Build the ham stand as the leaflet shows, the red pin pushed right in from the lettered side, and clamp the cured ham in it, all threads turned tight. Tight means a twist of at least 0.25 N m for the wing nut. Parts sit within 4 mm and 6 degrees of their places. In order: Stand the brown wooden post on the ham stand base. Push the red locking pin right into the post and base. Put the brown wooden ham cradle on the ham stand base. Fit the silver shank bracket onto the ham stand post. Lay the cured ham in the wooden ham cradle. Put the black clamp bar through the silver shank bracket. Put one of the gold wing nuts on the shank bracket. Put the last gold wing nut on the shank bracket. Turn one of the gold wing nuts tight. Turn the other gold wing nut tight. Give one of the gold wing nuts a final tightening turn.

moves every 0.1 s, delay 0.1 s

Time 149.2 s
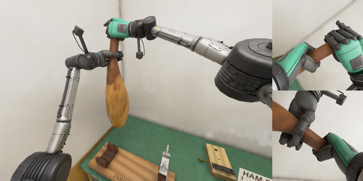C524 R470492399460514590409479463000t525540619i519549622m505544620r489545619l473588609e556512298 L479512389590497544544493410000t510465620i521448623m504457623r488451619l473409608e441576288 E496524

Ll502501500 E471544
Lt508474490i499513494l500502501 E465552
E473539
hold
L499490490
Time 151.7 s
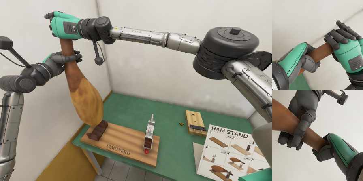C536 R425515370440511579421480443000t526540619i520549622m505544620r489545619l473588609e550518311 L436535362576495564564496423000t511466620i521449622m504458623r488451619l472412609e415595249 E488536

L499494493500500500500
hold
hold
R502496491 L498500496
R500503491 L494506496
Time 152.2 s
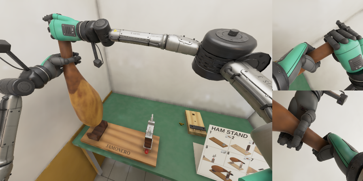C536 R424516369440511579421479443000t526540619i520549622m505544620r489545619l473588609e549519311 L435536361576495564564496423000t511466620i521449622m504458623r488451619l472412609e414596248 E488536

R499509491498499498500 L492512496
R499508491 L493511496
R501508490 L495511495
R504507489 L498510495
R505505489 L500508495499501500500
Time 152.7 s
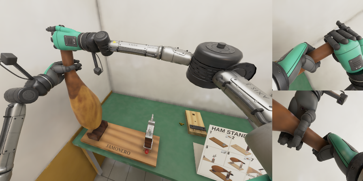C536 R422526370440511579421479443000t526540619i520549622m505544620r489545619l473588609e548527312 L433546362576495564564496423000t511466620i521449622m504458623r488451619l473412609e415598243 E488536

R506502489 L501506495
R505502489499499497500 L500506495
R504501489 L499505496500500500500
R503500489 L499503497
R504498489 L499502497
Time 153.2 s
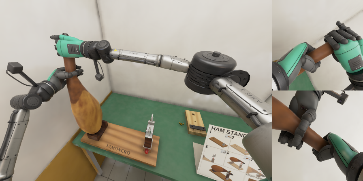C536 R423531371441511580420479444000t527540619i520549622m505544620r489545619l473588609e548531313 L433551362577495564564496423000t512466620i521449622m504458623r488451619l473412610e414599241 E488536

R504499489
L498502499
hold
hold
R501501492 L497504500
